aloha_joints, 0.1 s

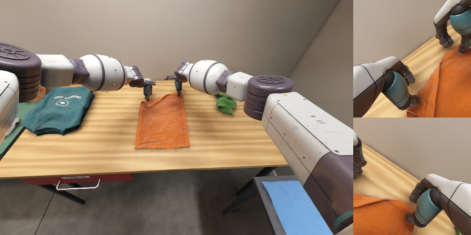R joints 91 11 -96 47 56 -46 50, 967 -15 856, 0 0 -100, 100 4 0, 40, tips 22 28 153, 30 88 154, 6 88 154. L joints 104 28 -123 66 65 -32 61, 918 190 855, 0 0 -100, -100 5 0, 41, tips 21 -27 153, 30 -88 154, 5 -88 155. Torso joints 526. Base. Head 0 49. Camera 159 0 1498, 66 0 -75, 0 -100 0
[1.818, 0.485, -2.151, 1.160, 1.141, -0.553, 1.059, 0.34, 0.021, -0.027, 0.153, 0.030, -0.088, 0.154, 0.005, -0.088, 0.155, 1.583, 0.197, -1.669, 0.824, 0.974, -0.795, 0.877, 0.34, 0.022, 0.028, 0.153, 0.030, 0.088, 0.154, 0.006, 0.088, 0.154, 0.526, 0.000, 0.000, 0.000, 0.000, 0.851]

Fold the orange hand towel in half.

[1.828, 0.508, -2.144, 1.223, 1.019, -0.582, 1.201, 0.34, 0.021, -0.027, 0.153, 0.030, -0.088, 0.154, 0.005, -0.088, 0.155, 1.593, 0.204, -1.662, 0.838, 0.978, -0.809, 0.872, 0.37, 0.022, 0.025, 0.153, 0.030, 0.091, 0.154, 0.006, 0.091, 0.154, 0.526, 0.000, 0.000, 0.000, 0.000, 0.851]
